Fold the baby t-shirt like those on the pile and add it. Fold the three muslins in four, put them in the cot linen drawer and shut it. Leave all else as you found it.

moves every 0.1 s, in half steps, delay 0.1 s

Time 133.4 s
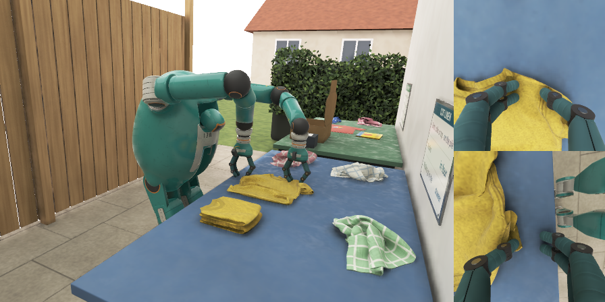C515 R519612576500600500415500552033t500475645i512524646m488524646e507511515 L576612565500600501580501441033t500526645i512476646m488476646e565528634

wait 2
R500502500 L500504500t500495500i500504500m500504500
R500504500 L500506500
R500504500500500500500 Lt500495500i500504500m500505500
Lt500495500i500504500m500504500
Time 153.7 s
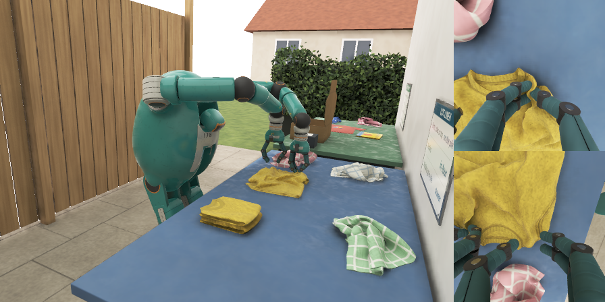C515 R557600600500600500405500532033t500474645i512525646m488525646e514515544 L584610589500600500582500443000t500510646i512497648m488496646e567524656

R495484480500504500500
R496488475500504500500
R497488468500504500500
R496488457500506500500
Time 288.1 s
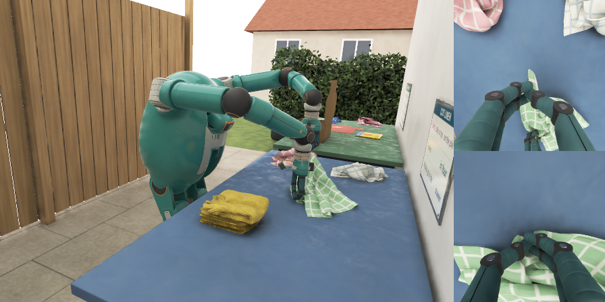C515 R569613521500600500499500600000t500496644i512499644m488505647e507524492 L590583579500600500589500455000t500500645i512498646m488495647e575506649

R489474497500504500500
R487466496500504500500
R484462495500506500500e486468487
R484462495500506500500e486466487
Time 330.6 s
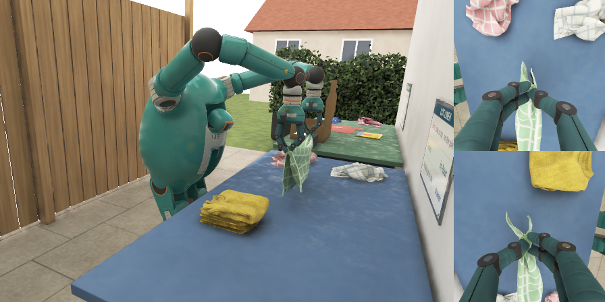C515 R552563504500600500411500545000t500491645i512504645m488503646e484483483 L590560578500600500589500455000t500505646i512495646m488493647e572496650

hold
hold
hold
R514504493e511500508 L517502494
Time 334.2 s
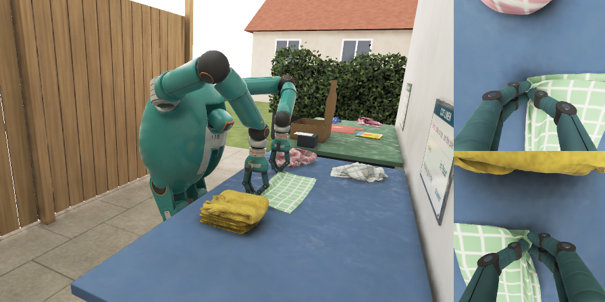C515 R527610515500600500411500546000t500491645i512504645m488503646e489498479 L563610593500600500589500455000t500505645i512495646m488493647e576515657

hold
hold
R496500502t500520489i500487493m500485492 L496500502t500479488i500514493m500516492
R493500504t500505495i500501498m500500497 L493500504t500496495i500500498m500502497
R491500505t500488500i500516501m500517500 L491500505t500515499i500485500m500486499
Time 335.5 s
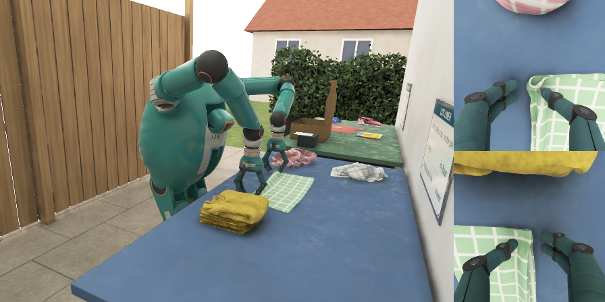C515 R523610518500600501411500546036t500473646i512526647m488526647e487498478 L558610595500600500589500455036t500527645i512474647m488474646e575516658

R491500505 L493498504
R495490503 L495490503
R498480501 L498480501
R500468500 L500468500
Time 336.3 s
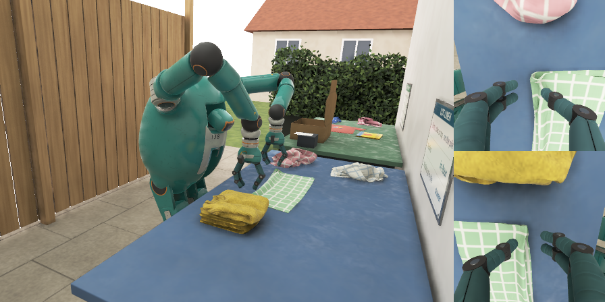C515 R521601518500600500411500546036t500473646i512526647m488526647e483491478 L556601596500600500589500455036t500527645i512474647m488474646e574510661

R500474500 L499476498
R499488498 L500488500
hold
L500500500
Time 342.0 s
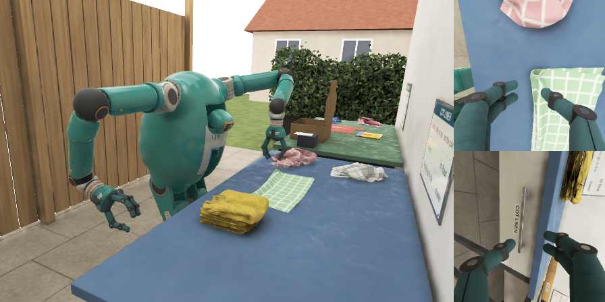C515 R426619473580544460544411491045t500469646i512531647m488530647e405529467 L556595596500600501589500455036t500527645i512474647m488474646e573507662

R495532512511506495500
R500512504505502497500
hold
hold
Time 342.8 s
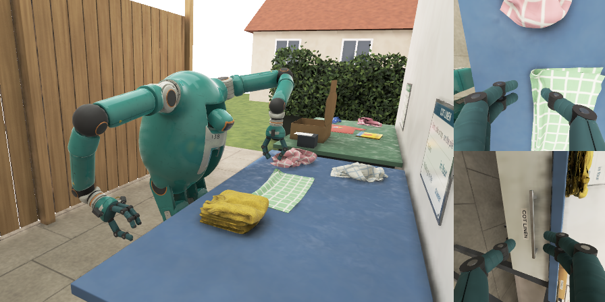C515 R427627474581541459537409481045t500469646i512531647m488530647e403538468 L556595596500600500589500455036t500527645i512474647m488474646e573506662

R533518481498500496500
R533518481498500496500
R525514483498500496500
R517510489
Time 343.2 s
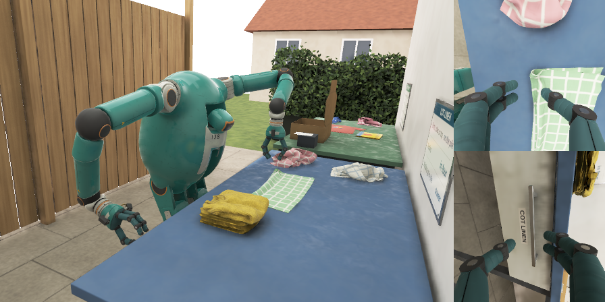C515 R434631470582538458534408483045t500469646i512531647m488530647e405541468 L556595596500600500589500455036t500527645i512474647m488474646e573506662

R508506494
hold
R500500500
hold
R500500500499500498500t500504500i500495500m500495500
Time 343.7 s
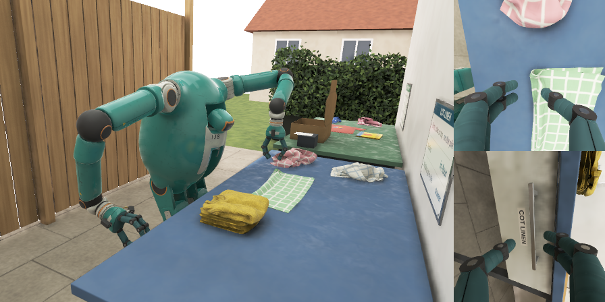C515 R435632469583538458533407483045t500469646i512531647m488530647e406542468 L556595596500600500589500455036t500527645i512474647m488474646e573506662

R504502498497500495500t500511500i500488500m500489500
R507506496494500488500t500507499i500495499m500494499
R512510494490500480500t500502500i500497500
R516512492488500477500t500503499i500497499m500497499
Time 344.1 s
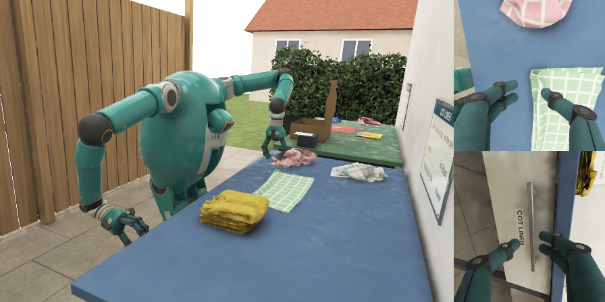C515 R436633468585530457527405486029t500477645i512523647m488523647e406545468 L556595596500600500589500455036t500527645i512474647m488474646e573506662

R520510492488502477500t500512497i500490498m500490498
R522508491489502479500t500503500i500497500m500498500
R523506488494500488500t500504499i500496499m500497499
R525504487t500510496i500491497m500492497e498502501
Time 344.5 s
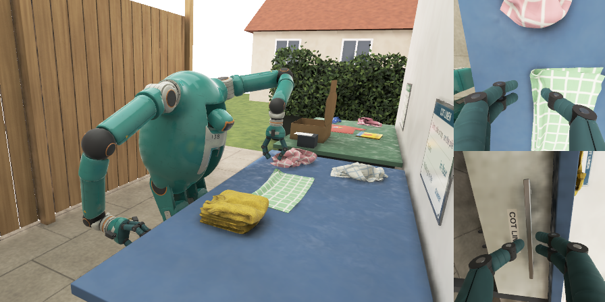C515 R442634465588512455511401494019t500482644i512518646m488518646e406557472 L556595596500600500589500455036t500527645i512474647m488474646e573506662

R527502486t500498501i500501501m500501501
R525502487
R523502488
R516502492
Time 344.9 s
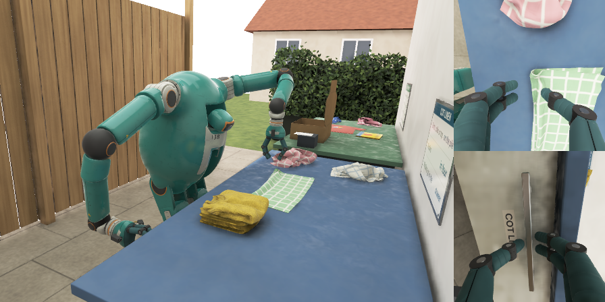C515 R447635463588512455511401494020t500481645i512518647m488518646e407556471 L556595596500600500589500455036t500527645i512474647m488474646e573506662

R509500495
hold
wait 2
Rt500504500i500495500m500495500
hold
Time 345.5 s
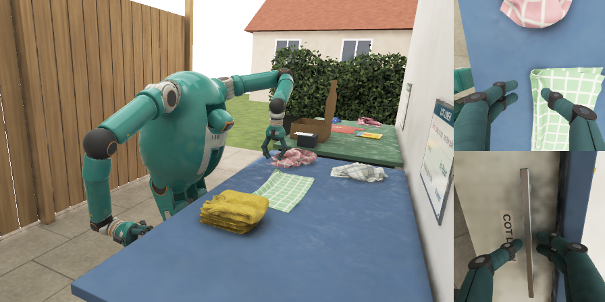C515 R448635462588512455511401494021t500480645i512519647m488519646e407556471 L556595596500600500589500455036t500527645i512474647m488474646e573507662

Rt500504500i500494500m500495500
Rt500504500i500494500m500495500
Rt500504500i500494500m500495500
Rt500504500i500494500m500495500
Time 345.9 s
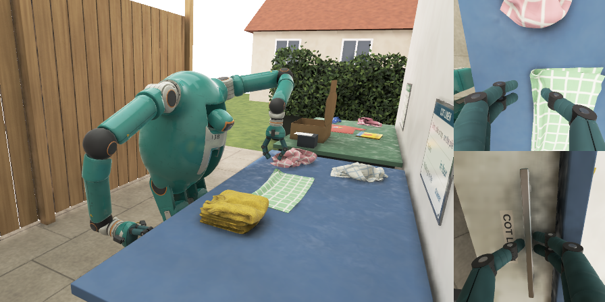C515 R448635462588512455511401494011t500485645i512513647m488513647e407556471 L556595596500600500589500455036t500527645i512474647m488474646e573507662

Rt500504500i500494500m500495500
Rt500504501i500495500m500495500
Rt500504501m500495500
Rt500505500
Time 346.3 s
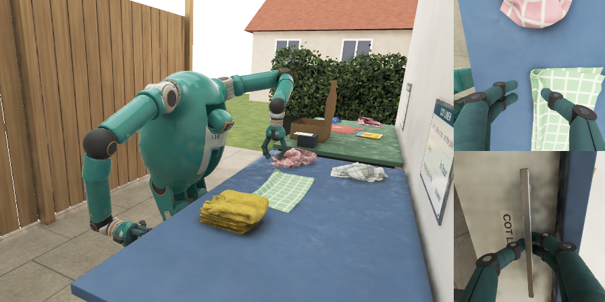C515 R448635462588512455511401494000t500490645i512506647m488508647e407556471 L556595596500600500589500455036t500527645i512474647m488474646e573507662

Rt500503498i500497499m500498499
Rt500509494i500492496m500494496
Rt500517490i500486493m500488493
Rt500522487i500483491m500485492
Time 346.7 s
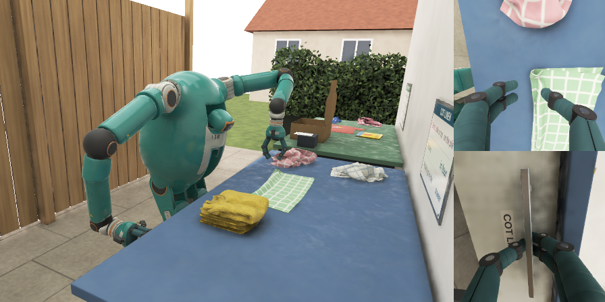C515 R448635462588512455511401494000t500492645i512503646m488503646e408556471 L556595596500600500589500455036t500527645i512474647m488474646e573507662

hold
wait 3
R493498504
R488498506
R482498509
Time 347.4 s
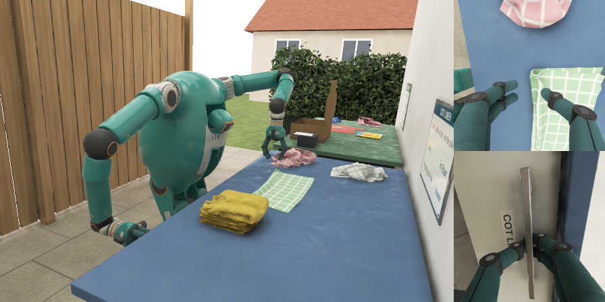C515 R449635462588512455511401494000t500494644i512500645m488501644e408556471 L556595596500600500589500455036t500527645i512474647m488474646e573506662

R473498514501500502500m500487493
R464498518
R457498522500500504500
R456498523501500506500
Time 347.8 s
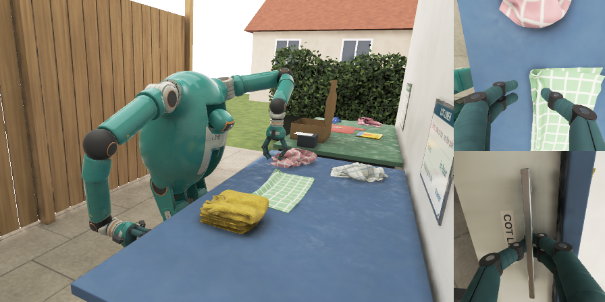C515 R446635463588512455511401494000t500494644i512500645m488501644e406556471 L557595596500600500589500455036t500527645i512474647m488474646e573507662

R454498524505500509500
R450498526505500511500
R447498527505500511500e489488501
R443498529506500512500
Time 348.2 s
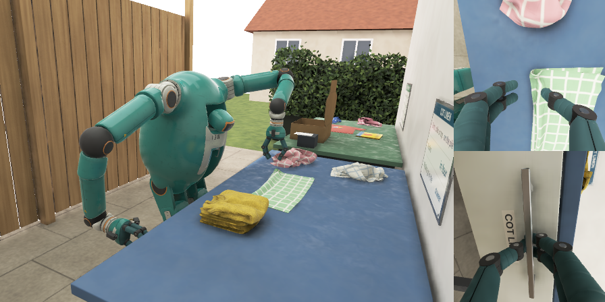C515 R441635466588518455516402492000t500494644i512500645m488501644e404554472 L557595596500600501589500455036t500527645i512474647m488474646e573507662

R441498530506500512500
R438498532506500512500
R434498534507500514500
R431498536507500514500
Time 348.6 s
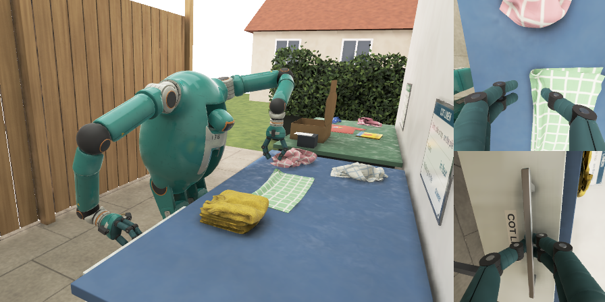C515 R432635470586526456523404488000t500494644i512500645m488501644e402552472 L557595596500600500589500455036t500527645i512474647m488474646e573506662

R431498536506500512500
R440498531505500511500
R451500527505500509500
R465500520
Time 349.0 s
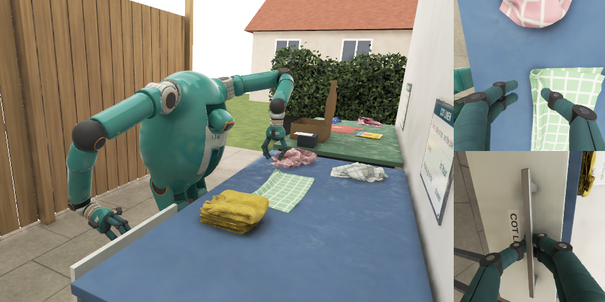C515 R422636475583535457531406484000t500495644i512500645m488501644e398550473 L557595596500600500589500455036t500527645i512474647m488474646e573507662

hold
hold
hold
E492500
E469500
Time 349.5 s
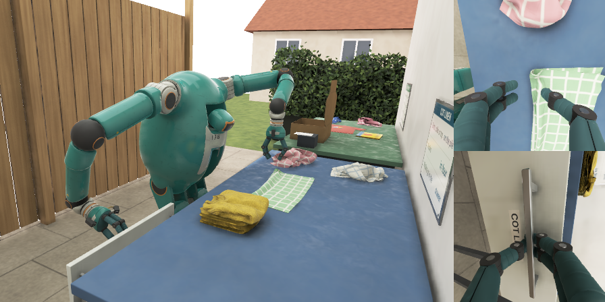C515 R419636477583536457533407483000t500495644i512500645m488501644e398550474 L557595596500600500589500455036t500527645i512474647m488474646e573506662

E436500
R483498510 E404500
E382500
E376500
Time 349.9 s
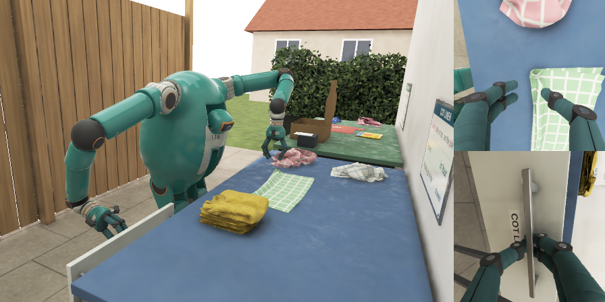C515 R419636477583537458533407483000t500495644i512500645m488501644e398550474 L557595596500600500589500455036t500527645i512474647m488474646e573506662

E387500
E414500
Rt500519488i500486492m500487493
hold
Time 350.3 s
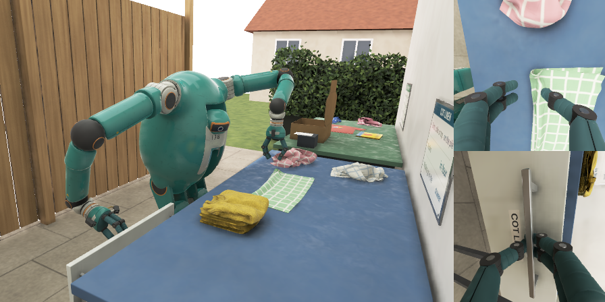C515 R419636477583537458533407483000t500495644i512500645m488501644e398550474 L557595596500600500589500455036t500527645i512474647m488474646e573506662

hold
hold
Rt500518488
hold
Rm500488493
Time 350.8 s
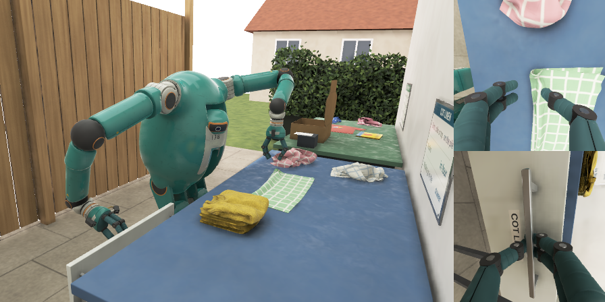C515 R419636477583537458533407483000t500495644i512500645m488501644e398550474 L557595596500600500589500455036t500527645i512474647m488474646e573506662

hold
R479498512501500503500m500487493
R475498513
R472498515503500505500t500519489
R474498515i500485492
hold
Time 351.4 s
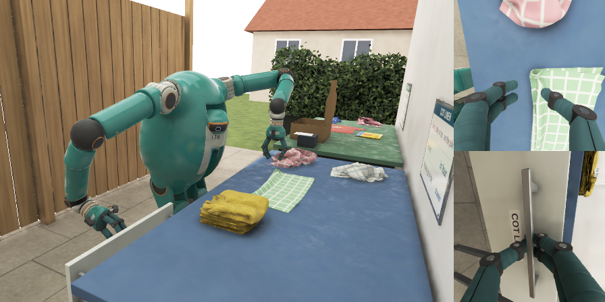C515 R418636477582538458534408483000t500495644i512500645m488501644e397550474 L557595596500600500589500455036t500527645i512474647m488474646e573506662

hold
hold
R477500514503500505500t500520488i500484491m500486492e500500500
R469498518504500508500e497500501
R462498522505500510500
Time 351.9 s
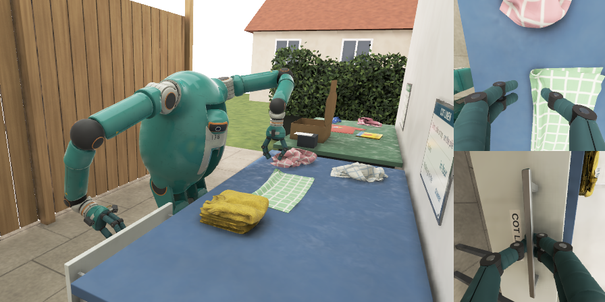C515 R417636478582539458535408482000t500495644i512501645m488501644e398550473 L557595596500600500589500455036t500527645i512474647m488474646e573506662

R457498522506500514500
R454498526508500515500
R454498526508500515500
R455498524508500515500
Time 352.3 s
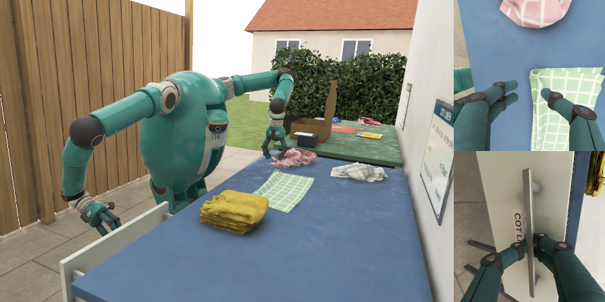C515 R412636480579547460542412479000t500495644i512501645m488502645e397547473 L557595596500600500589500455036t500527645i512474647m488474646e573506662

R455498524508500515500
R454498526508500515500
R454498526507500517500
R454498526508500515500
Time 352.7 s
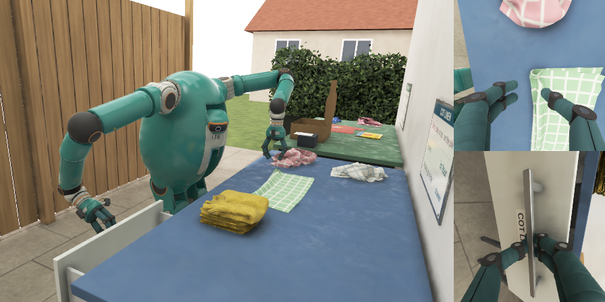C515 R407636483574556462550417475000t500496644i512501645m488502645e396544473 L557595596500600500589500455036t500527645i512474647m488474646e573506662

R455498524508500515500m500485492
R459498523509500513500
R465498519507500511500
R472498515504500508500m500484492
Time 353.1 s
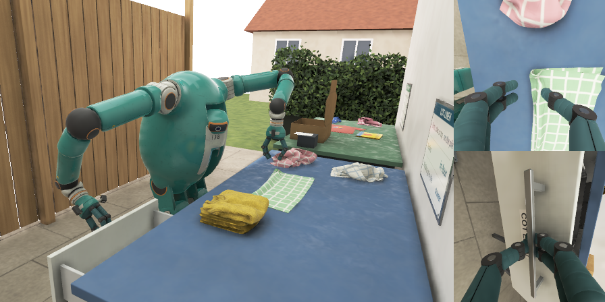C515 R401636486568564465557423471000t500497644i512502646m488503645e395541472 L557595596500600500589500455036t500527645i512474647m488474646e573506662

hold
hold
hold
R469498518
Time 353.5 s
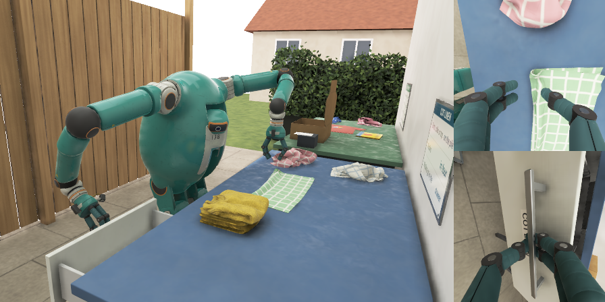C515 R400636486567566466559425470000t500497643i512502646m488503645e395541472 L557595596500600500589500455036t500527645i512474647m488474646e573506662

R459498523
R462498520
hold
R482496511
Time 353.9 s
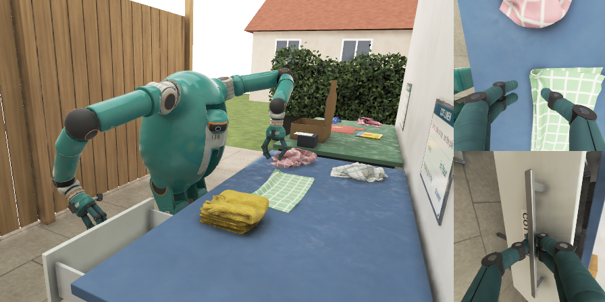C515 R397636488567566466559425470000t500497643i512502646m488503646e394542473 L556595596500600500589500455036t500527645i512474647m488474646e573506662

hold
R480498511
R470498516e496512505
R462496522
R464496520
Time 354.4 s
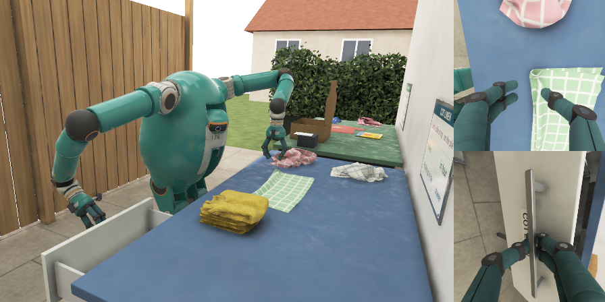C515 R395636489567566466559425470000t500497643i512503646m488503646e394543474 L557595596500600500589500455036t500527645i512474647m488474646e573506662

hold
hold
hold
R470498516
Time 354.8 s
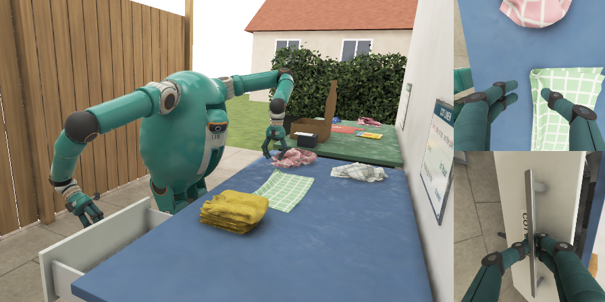C515 R394636490567566466559425470000t500497643i512502646m488503646e393544474 L557595596500600500589500455036t500527645i512474647m488474646e573506662

R460498521e474500517
R462496522
hold
hold
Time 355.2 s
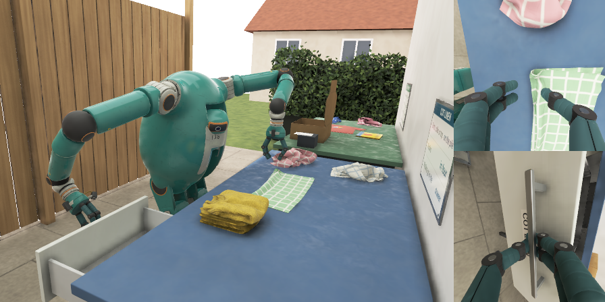C515 R390636491567566466559425470000t500498643i512503646m488503646e391544476 L556595596500600500589500455036t500527645i512474647m488474646e573506662

hold
R472498516
R462498522
R464496520
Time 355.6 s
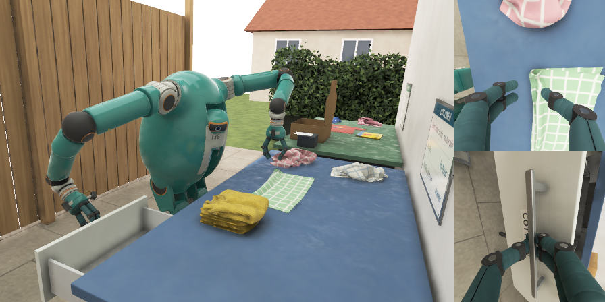C515 R389636492567566466559425470000t500498643i512503646m488503646e390545477 L557595596500600500589500455036t500527645i512474647m488474646e573506662

R474496515
hold
hold
R471498518
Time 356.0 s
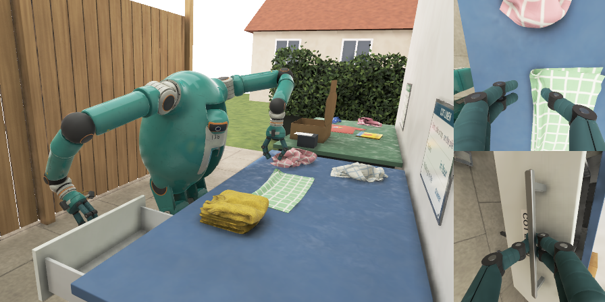C515 R387636493567566466559425470000t500498643i512503646m488503646e389546478 L557595596500600500589500455036t500527645i512474647m488474646e573506662

R461498524
R464496522
hold
R482498511
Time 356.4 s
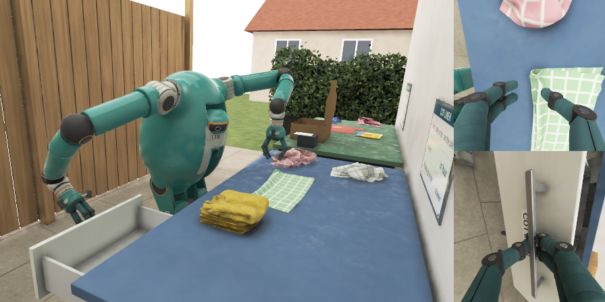C515 R384636494567566466559425470000t500498643i512503646m488503646e387547479 L556595596500600500589500455036t500527645i512474647m488474646e573506662

hold
hold
R472496516
R462496522
R464498522
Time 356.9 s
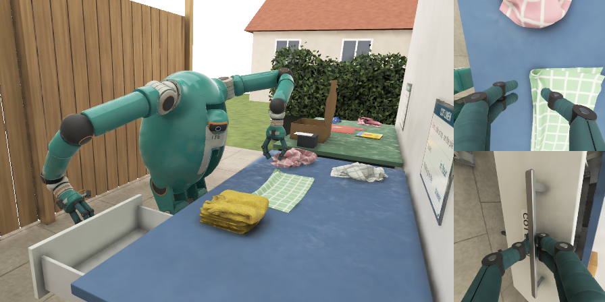C515 R382636495567566466559425470000t500498643i512503646m488503646e386548480 L557595596500600500589500455036t500527645i512474647m488474646e573506662

hold
hold
hold
R472496516
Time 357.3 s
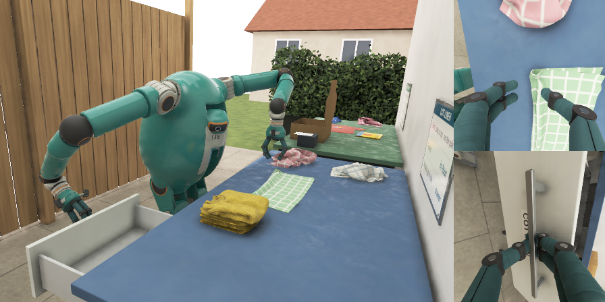C515 R381636496567566466559425470000t500498643i512503646m488503646e386548481 L557595596500600500589500455036t500527645i512474647m488474646e573506662

R462496522e478500518
R464496522e478498518
hold
hold
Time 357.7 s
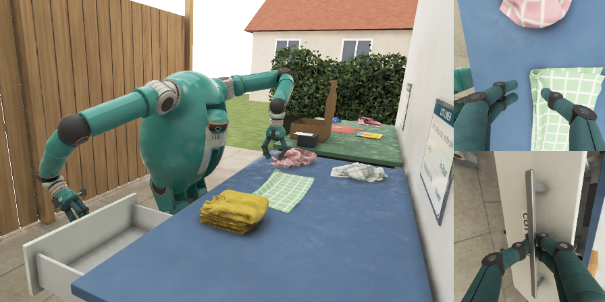C515 R378636498567566466559425470000t500498643i512503646m488503646e383549483 L556595596500600500589500455036t500527645i512474647m488474646e573506662

hold
R486498510t500513492i500486493m500487494
R489498509t500505498i500495498m500495498
R491496508t500499500i500501500m500501500
R494498506t500494501i500506500m500505500
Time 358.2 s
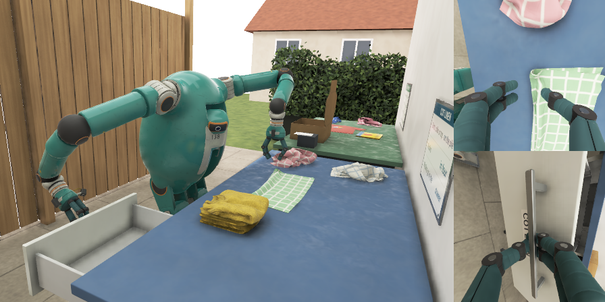C515 R378636498567566466559425470000t500497644i512504647m488504646e383548483 L556595596500600500589500455036t500527645i512474647m488474646e573506662

R496498505t500485501i500512500m500515500
R499498504t500483501i500515499m500518499
R502498499t500487501i500517499m500517499
R505500497i500509500m500507500
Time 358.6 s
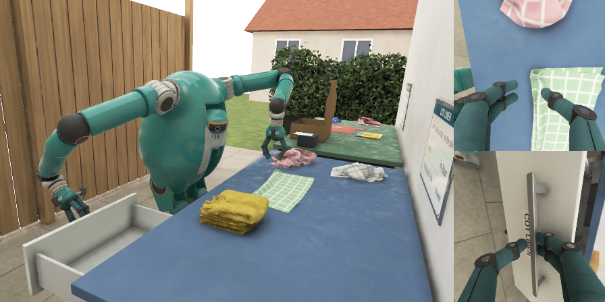C515 R377636499566567466560426470018t500483645i512516646m488519646e383548483 L556595596500600500589500454036t500527645i512474647m488474646e573506662

Rt500497500i500503500m500500501
R501500498
Rt500499500i500498500
R500500500
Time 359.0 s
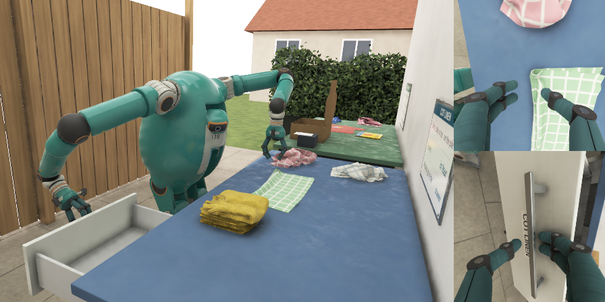C515 R378636498566567466560426470027t500478645i512522646m488522647e384548483 L556595596500600500589500455036t500527645i512474647m488474646e573506662

R498500501
R490496505
R480492511
R473486515
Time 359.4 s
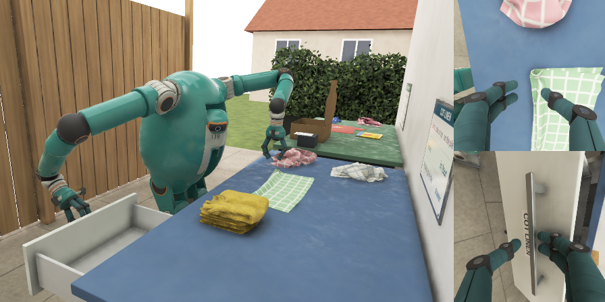C515 R376635499566567466560426470026t500478645i512521646m488521647e383548484 L556595596500600500589500455036t500527645i512474647m488474646e573506662

R470478516
R475472513
R485466508
R496458501e493466496
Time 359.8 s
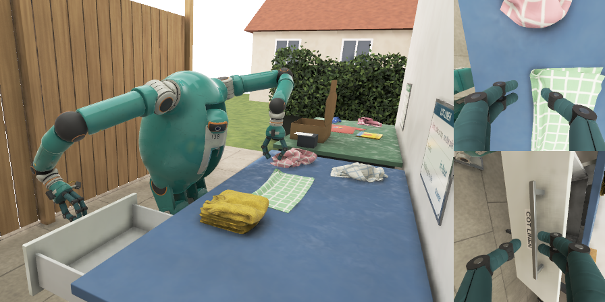C515 R371630501566567466560426470026t500478645i512521646m488522647e380547485 L556595596500600500589500455036t500527645i512474647m488474646e573506662

R504448495499500498500
R513436491
R519432487499500498500
R522436484499500498500
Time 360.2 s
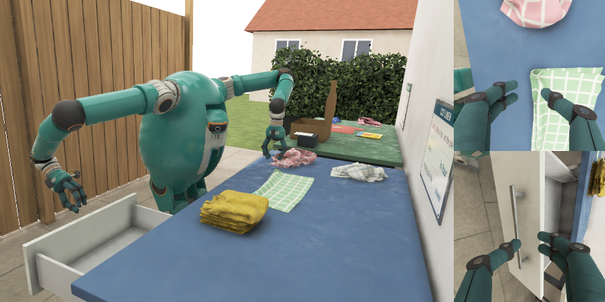C515 R373618500567566466559425470026t500478645i512521646m488522647e381538482 L556595596500600500589500455036t500527645i512474647m488474646e573506662

R527444481497498495500
R531458480490494497500
R534472479485492500500
R541478475482490499500
